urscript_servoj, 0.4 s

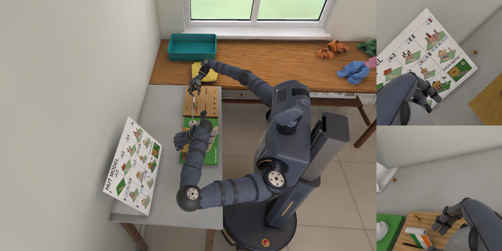R joints 72 51 -73 30 135 -86 -19, 593 -420 78, -35 74 -57, 94 26 -23, 24, tips 15 27 125, 23 66 125, 6 66 125, -10 40 66, -21 39 59. L joints 105 37 -89 122 69 -94 92, 484 98 209, 0 0 -100, -99 -13 0, 27, tips 14 -17 124, 15 -76 126, 6 -43 74, -10 -40 66, -21 -40 59. Torso joints 573. Base. Camera 201 717 1187, 24 -59 -77, -94 -33 -4
servoj([1.2549, 0.8855, -1.2674, 0.5255, 2.3576, -1.4958, -0.3262]) # right
rq_move(191) # right
set_thumb([0.015, 0.027, 0.125]) # right
set_index([0.023, 0.066, 0.125]) # right
set_middle([0.006, 0.066, 0.125]) # right
set_ring([-0.010, 0.040, 0.066]) # right
set_little([-0.021, 0.039, 0.059]) # right
servoj([1.8360, 0.6435, -1.5494, 2.1366, 1.1971, -1.6373, 1.5996]) # left
rq_move(183) # left
set_thumb([0.014, -0.017, 0.124]) # left
set_index([0.015, -0.076, 0.126]) # left
set_middle([0.006, -0.043, 0.074]) # left
set_ring([-0.010, -0.040, 0.066]) # left
set_little([-0.021, -0.040, 0.059]) # left
set_torso([0.573])
set_base([0.000, 0.000, 0.0000])

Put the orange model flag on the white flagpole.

servoj([1.2326, 0.8724, -1.2532, 0.5050, 2.3733, -1.4831, -0.3267]) # right
set_index([0.024, 0.066, 0.125]) # right
set_ring([-0.011, 0.041, 0.066]) # right
rq_move(182) # left
set_thumb([0.015, -0.017, 0.124]) # left
set_middle([0.006, -0.043, 0.075]) # left
